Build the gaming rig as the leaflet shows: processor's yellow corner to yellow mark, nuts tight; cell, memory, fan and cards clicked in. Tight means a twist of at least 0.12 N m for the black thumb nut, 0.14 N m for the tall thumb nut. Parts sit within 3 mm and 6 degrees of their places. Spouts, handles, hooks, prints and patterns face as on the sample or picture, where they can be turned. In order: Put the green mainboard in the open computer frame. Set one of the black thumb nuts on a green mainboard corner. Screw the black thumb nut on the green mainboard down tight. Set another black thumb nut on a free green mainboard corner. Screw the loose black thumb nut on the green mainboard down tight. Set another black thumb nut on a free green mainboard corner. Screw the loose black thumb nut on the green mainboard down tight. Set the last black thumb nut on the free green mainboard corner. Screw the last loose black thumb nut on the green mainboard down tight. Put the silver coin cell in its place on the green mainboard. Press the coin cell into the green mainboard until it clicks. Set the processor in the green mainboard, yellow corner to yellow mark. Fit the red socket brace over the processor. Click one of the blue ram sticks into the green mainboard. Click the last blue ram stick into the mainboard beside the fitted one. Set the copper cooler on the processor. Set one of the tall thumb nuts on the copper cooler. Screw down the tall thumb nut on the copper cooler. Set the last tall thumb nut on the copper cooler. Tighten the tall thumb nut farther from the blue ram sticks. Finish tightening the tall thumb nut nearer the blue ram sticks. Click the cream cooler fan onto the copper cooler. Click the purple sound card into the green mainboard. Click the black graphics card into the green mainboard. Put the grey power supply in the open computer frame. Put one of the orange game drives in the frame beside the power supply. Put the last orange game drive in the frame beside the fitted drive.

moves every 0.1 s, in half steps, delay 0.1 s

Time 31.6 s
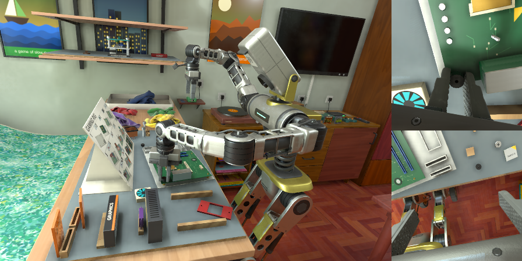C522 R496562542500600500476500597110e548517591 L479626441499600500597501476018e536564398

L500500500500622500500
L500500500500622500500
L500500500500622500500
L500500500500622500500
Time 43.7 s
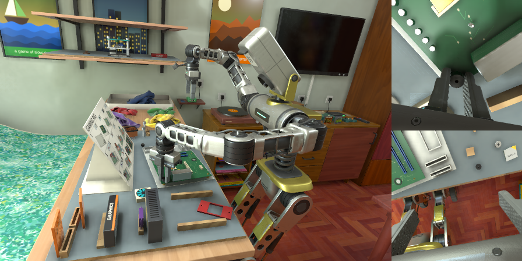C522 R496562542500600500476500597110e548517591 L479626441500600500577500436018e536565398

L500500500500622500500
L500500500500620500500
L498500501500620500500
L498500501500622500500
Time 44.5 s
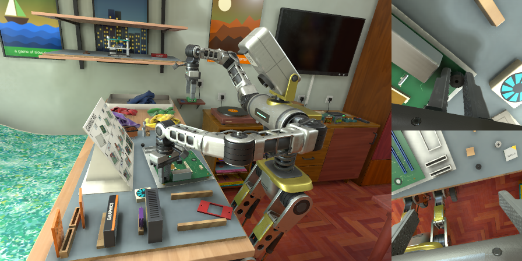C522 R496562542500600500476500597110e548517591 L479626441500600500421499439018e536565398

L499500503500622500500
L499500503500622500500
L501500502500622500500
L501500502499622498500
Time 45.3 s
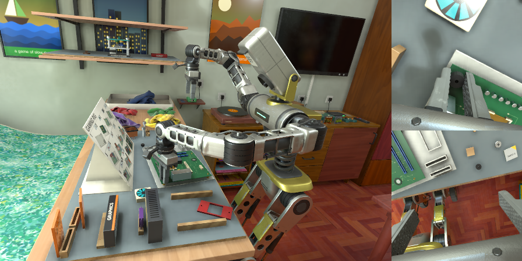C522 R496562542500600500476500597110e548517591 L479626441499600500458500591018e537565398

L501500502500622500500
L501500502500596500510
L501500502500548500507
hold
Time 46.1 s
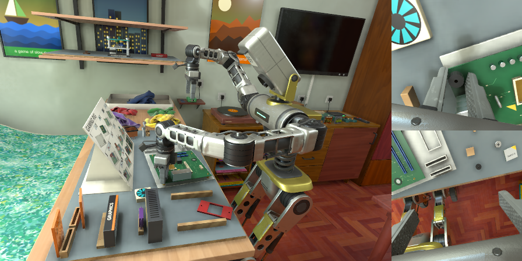C522 R496562542500600500476500597110e548517591 L479626441500600500499500600025e536565398

L500500500500386500500
L502500499500386500500
L502500499500384500500
L500500500500384500500
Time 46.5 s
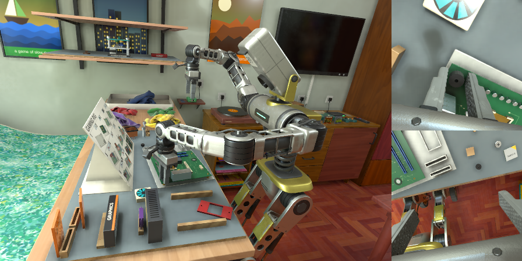C522 R496562542500600500476500597110e548517591 L479626441499600500425500566025e536564398

L500500500500384500500
L500500500502386499500
L500500500502386499500
L499500498500384500500
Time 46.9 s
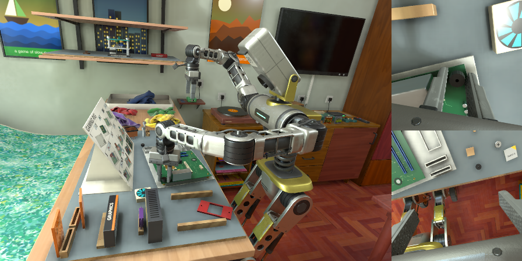C522 R496562542500600500476500597110e548517591 L479626441500600500401500487025e536564398

L500500500500384500500
L500500500500386500500
L500500500500386500500
L500500500500384500500
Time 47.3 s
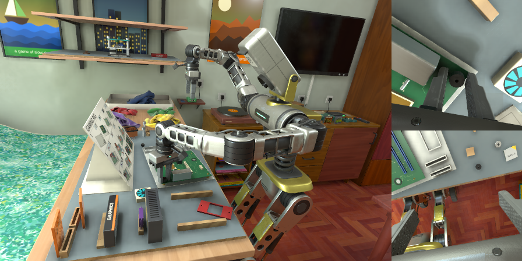C522 R496562542500600500476500597110e548517591 L479626441500600500444500417025e536564398

L501500502500384500500
L500500500500410500500
L500500500500456500500
L500500500500488500500
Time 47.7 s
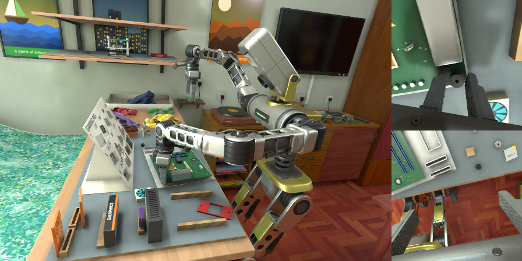C522 R496562542500600500476500597110e548517591 L479626441500600500503500400025e536565398

hold
hold
L500500500500500500475
hold
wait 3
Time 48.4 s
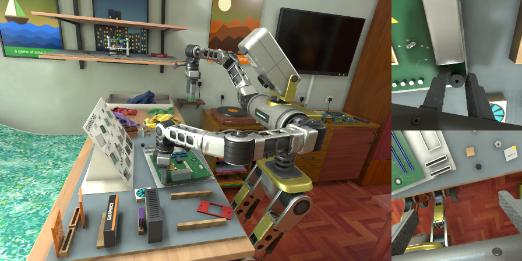C522 R496562542500600500476500597110e548517591 L479626441500600500504500400019e536565398

hold
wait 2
L500500500500528500500
L500500500500574500500
L500500500500606500500
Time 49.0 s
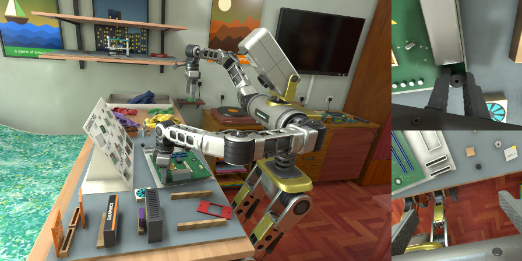C522 R496562542500600500476500597110e548517591 L479626441500600500488500401018e536565398

L500500500500618500500
L500500500500620500500
L500500500500620500500
L500500500500620500500
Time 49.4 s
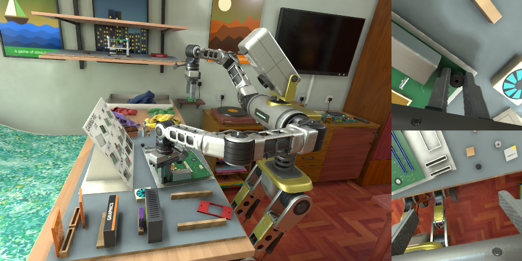C522 R496562542500600500476500597110e548517591 L479626441500600500417500444018e536565398

L500500500500622500500
L500500500500622500500
L501500502500622500500
L501500502500622500500
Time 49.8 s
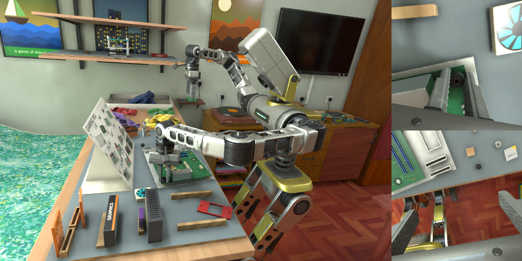C522 R496562542500600500476500597110e548517591 L479626441500600500404500527019e536565398

L500502500500622500500
L500502500500616500500
L500502500500608500500
L500500500500580500500
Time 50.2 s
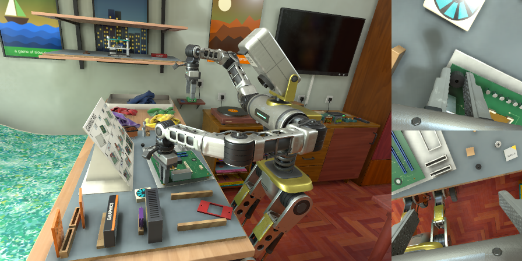C522 R496562542500600500476500597110e548517591 L479626441500600500457500590019e536566398

L500500500500538500500
hold
hold
L500500500500538500500
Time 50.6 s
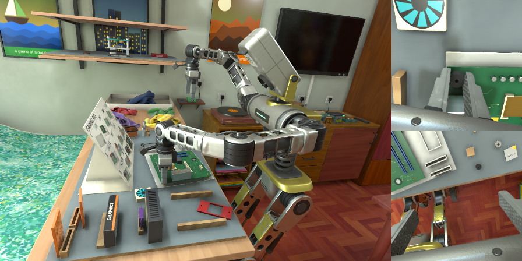C522 R496562542500600500476500597110e548517591 L479626441500600500482500598018e536566398

L500500500500570500500
L500500500500574500500e500490500
L500500500500562500500
L500500500500542500500
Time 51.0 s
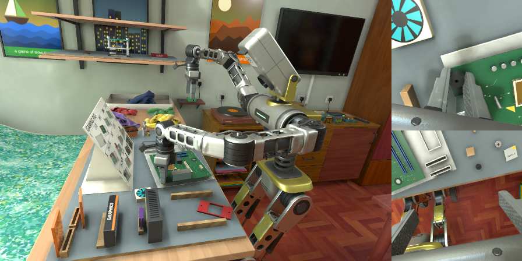C522 R496562542500600500476500597110e548517591 L479626441500600500524500597019e536564398

L500500500500524500510
L500500500500512500507
hold
hold
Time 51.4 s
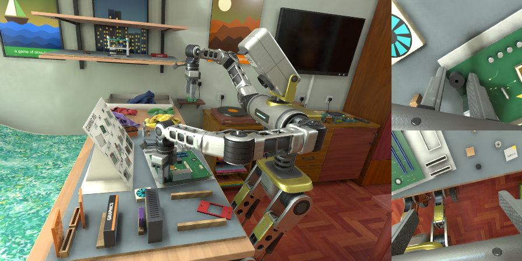C522 R496562542500600500476500597110e548517591 L479626441500600500539500592026e536564398

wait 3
R500500504500502500500
R501498511500504500500
R501496517499506503500e511500510
R500496524499508503500e517500512
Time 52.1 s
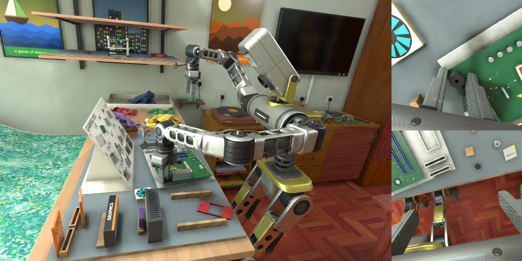C522 R496561543500600500478500597110e550517592 L479626441500600500539500592026e536564398

R503496530499510503500e520504515
R504496538499512503500e524510518
R504496542499514503500e527514521
R507498548497516503500e528516522
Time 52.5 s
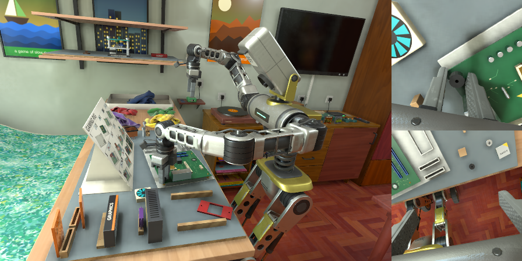C522 R497560550497600499486501599110e554519596 L479626441500600500539500592026e536564398

R507500549496518502500e531520525
R511504552496518502500e531522525
R511508552496518502500e532528527
R513510551494518501500e530532528
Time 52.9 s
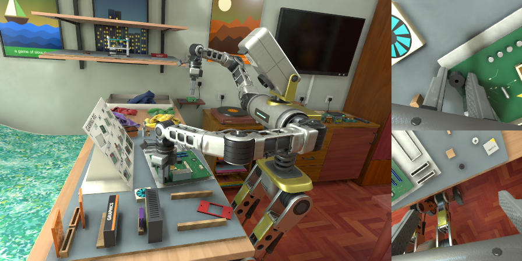C522 R499561561495600497499503600110e561524601 L479626441500600500539500592026e536564398

R514514549493516499500e528538527
R515520546491516500500e525542526
R514524540490516498500e522544525
R513528534490514498500e516546521
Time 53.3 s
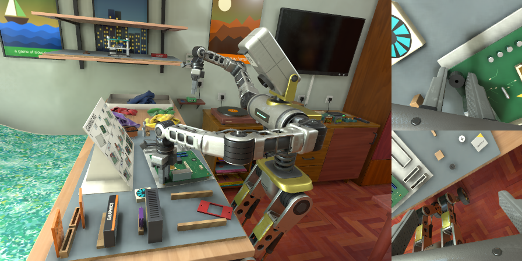C522 R502564571494599490511510599110e567533607 L479626441500600500539500592026e536564398

R510532526492510497500e511550519
R507534521491508495500e504554518
R506534513491506495500e498550514
R502534504491504495500e490552511
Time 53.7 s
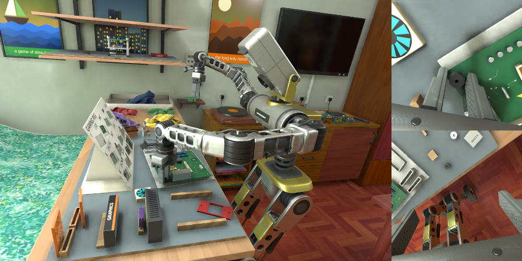C522 R504571576496599483519517597110e568545611 L479626441500600500539500592026e536564398

R498534496493500494500e484546508
R494532492496498495500e480542505
R493528485497498497500e475544503
R491524480498496496500e470542501
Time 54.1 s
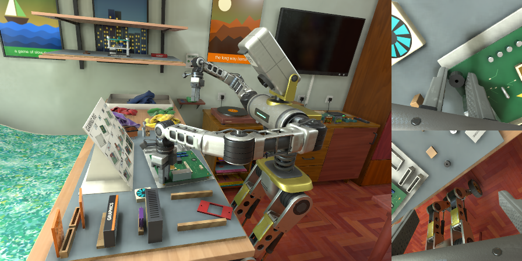C522 R503578575499598479520521596110e564554612 L479626441500600500539500592026e536564398

R487518477500492496500e463528495
R486514475503492497500e464520494
R486512475504492498500e466516494
R486508475506492499500e465512490
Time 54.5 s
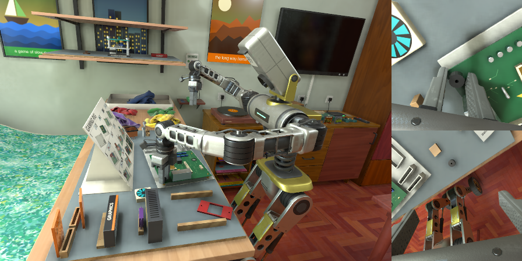C522 R501582570503598479515520597110e556559611 L479626441500600500539500592026e536564398

R487502477509492500500e465510490
R487498477510492502500e464508488
R488496479510492502500
R487494482510494502500
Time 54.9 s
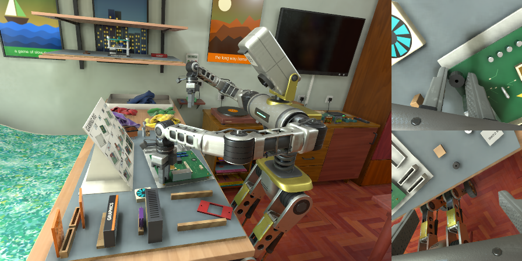C522 R498583566503599486509514599110e548562608 L479626441500600500539500592026e536564398

R489494485510494502500
R490492487510496502500
R493492490510496502500
R494492492508496503500
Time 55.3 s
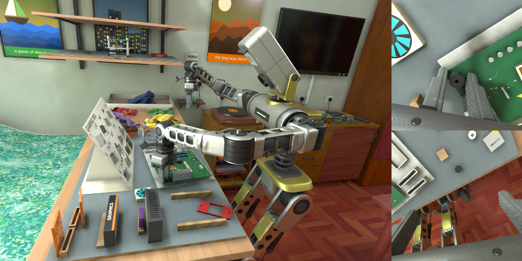C522 R495581562502600493505507600110e543560606 L479626441500600500539500592026e536564398

R495492494508496503500
R496492495508498503500
R497494497e501478497
R497498497503500501500e502486499
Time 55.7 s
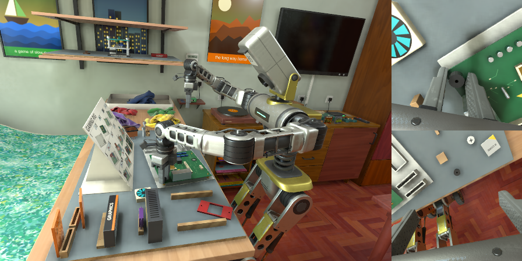C522 R494579561500600499503501600110e542556605 L479626441500600500539500592026e536564398

R497498499e502492499
hold
hold
hold
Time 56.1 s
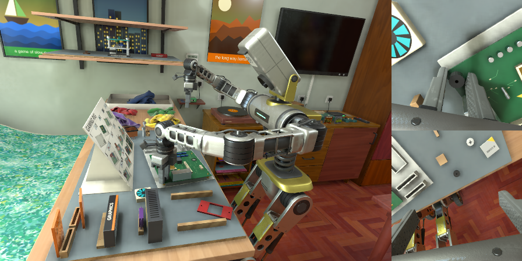C522 R494579561500600500503500600110e542555605 L479626441500600500539500592026e536564398

hold
R500526500 L504470494500498500500
R500554500500500500460 L512440483500494500500
R502580499500498500460 L533426456501486502500
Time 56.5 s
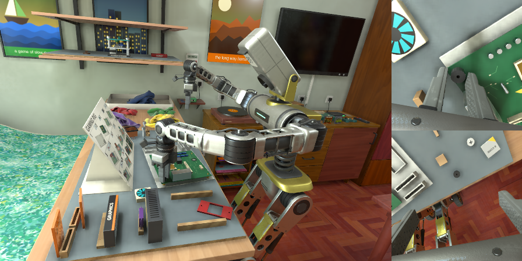C522 R494585561500600500503500600108e543557606 L480620440500600500537500593026e537561396

R502598499500498500460 L557430428500478500500
R502606499500498500460 L574438413500474500500
R500608500500498500468 L588444418500470500500
R500600500 L600450425499466498500
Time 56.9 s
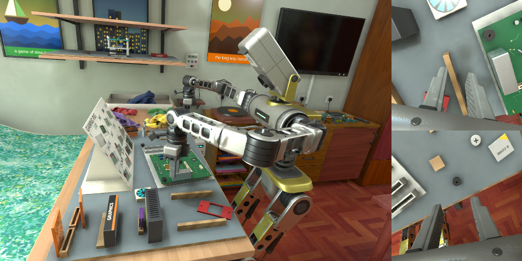C522 R494607561500600500501500600036e548561608 L494606423499600500520500598026e551555378

R500586500 L608454433499466498500
R500566500 L611458440499466498500
R500548500 L615460445501466497500
R500526500 L620460449501466497500
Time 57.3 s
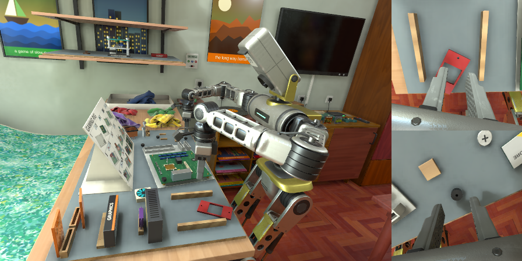C522 R494622561501600500501500600036e548563608 L518597410499600500495500600026e573553364

R500508500 L619462452499468498500
R500500500 L613466459499472498500
L602470464501478497500
L583476470501484497500
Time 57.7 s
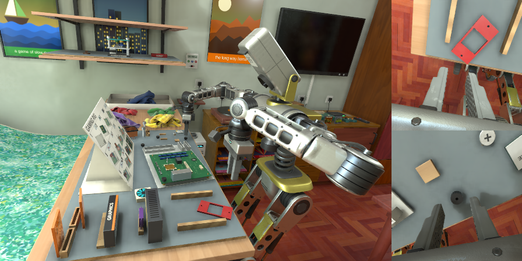C522 R494623561500600500501500600036e548563608 L542589401499600500474500597026e596554358

L561482479499490498500
L533490489
L512498497
hold
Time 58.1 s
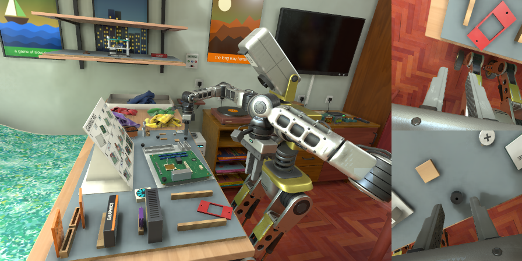C522 R494623561500600500501500600036e548563608 L550587398499600499470500595026e604556357

hold
R500520500
R500540500
R501544502
R500534500
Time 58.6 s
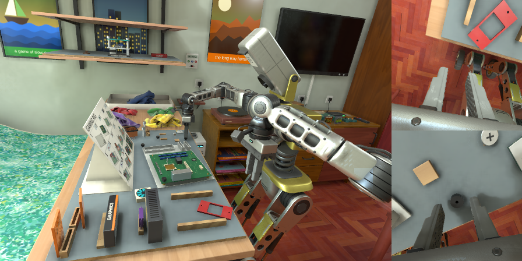C522 R494628561500600500501500600036e548564608 L550587398500600499470500595026e604556357

R500518500
hold
hold
R500500500498500501464
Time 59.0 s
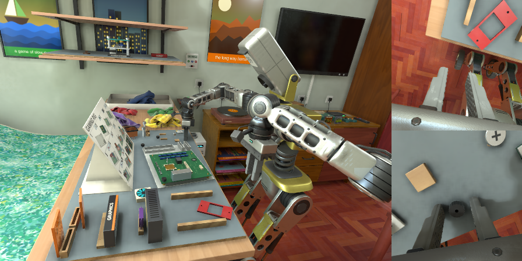C522 R494632561500600500501500600036e547564608 L550587398500600499470500595026e604556357

hold
R500500500500500500500
hold
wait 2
R502476495500496500500
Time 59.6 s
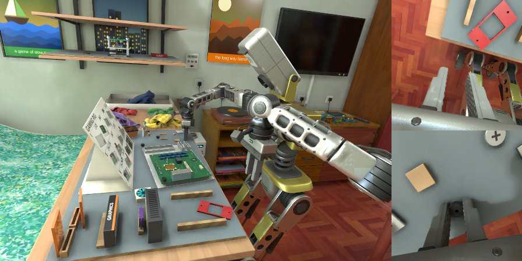C522 R494632561500600500501500600019e548564608 L550587398500600499470500595026e604556357

R503452483500488500500
R509448452500472500500
R515460418500458500500e453492480
R518474401500446500500e437492468
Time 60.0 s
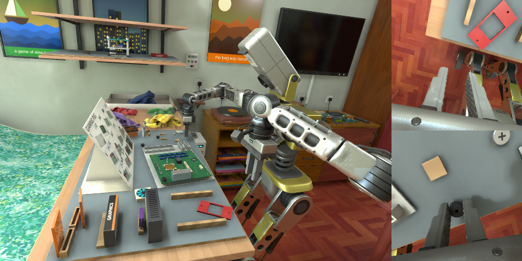C522 R495623554500600500487500599019e543563606 L550587398500600499470501595026e604556357

R518484397500440500500e429492460
R518488397500436500500e429494451
R519488399500434500500e429490442
R519486399500436500500
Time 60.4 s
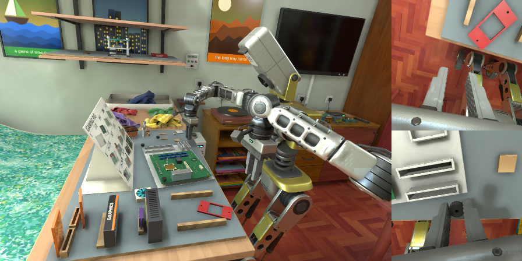C522 R499619532500600500445500583019e528561595 L550587398500600499470501595026e604556357

R519486399500438500500
R517492404500448500500
R514504416499458498500
R511518442497472499500
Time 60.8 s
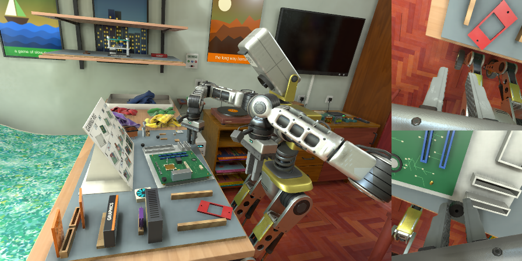C522 R503617511500600501415499553019e514560580 L550587398500600499470501595026e604556357

R506526466498484501500
R502520486498492501500
hold
hold
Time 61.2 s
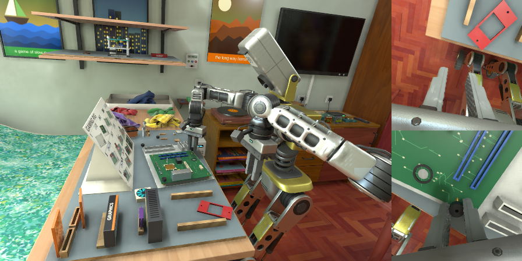C522 R505621504500600500410500543019e512562576 L550587398500600499470501595026e604556357

hold
hold
R499504503
R499508503
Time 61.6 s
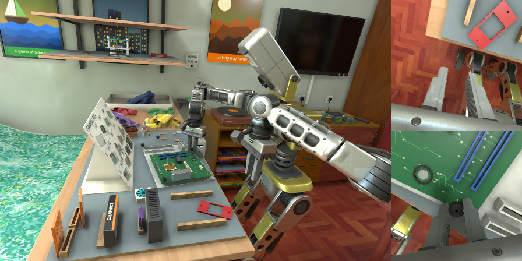C522 R504622504500600500410500543019e512562576 L550587398500600499470500595026e604556357

R501510502
R500510500
R500510500
R500510500
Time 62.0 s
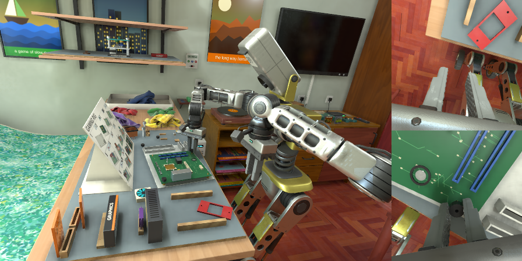C522 R504624505500600500410500543019e512563576 L550587398500600499470500595026e604556357

R500510500
R500508500
hold
hold
R500502500502550499500
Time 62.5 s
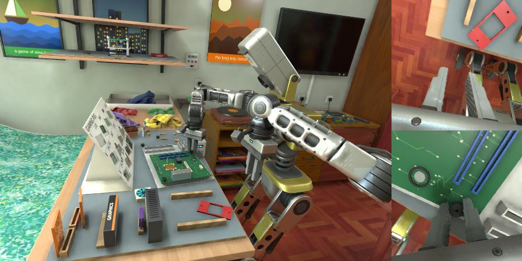C522 R505625504500600500410500543019e512564576 L550587398500600499470500595026e604556357

R500504500502600499500e498498501
R500502500500622500500 Le504494500
R500502500500624500500
R500502500500622500500
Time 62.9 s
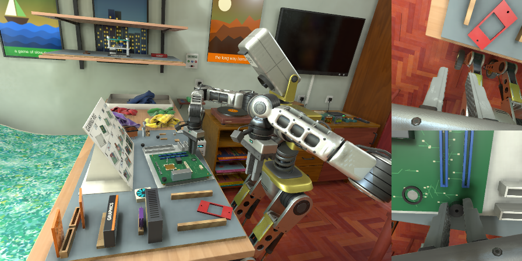C522 R505625504500600500458500591019e512564576 L550587398500600499470500595026e604555357

R500502500500622500500
R500502500500622500500
R500502500500622500500
R500502500500622500500
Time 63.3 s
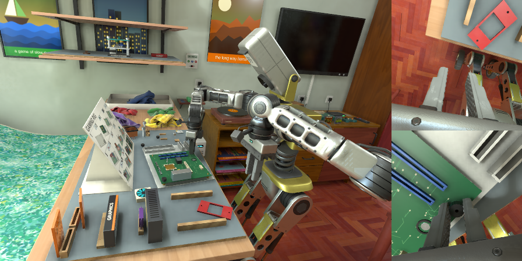C522 R505625504500600500545500589019e512565576 L550587398500600499470500595026e604555357

R500502500500622500500e500502500
R500502500500622500500
R500502500500622500500
R500502500500622500500
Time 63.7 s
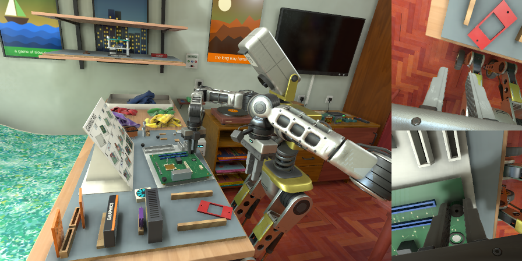C522 R505625504500600500598500521019e512566576 L550587398500600499470500595026e605555357

R500502500500622500500e500500500
R500502500500622500500
R500502500500622500500
R500502500500622500500
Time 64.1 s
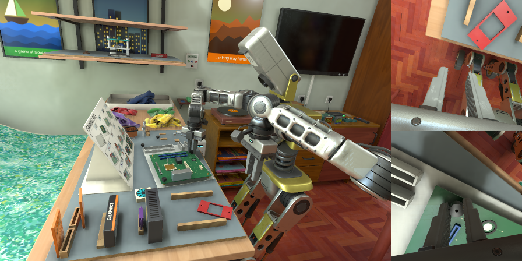C522 R505625504500600500577500436019e512567576 L550587398500600499470500595026e605555357

R500502500500620500500
R500502500500620500500e500502500
R500502500500622500500
R500502500500622500500
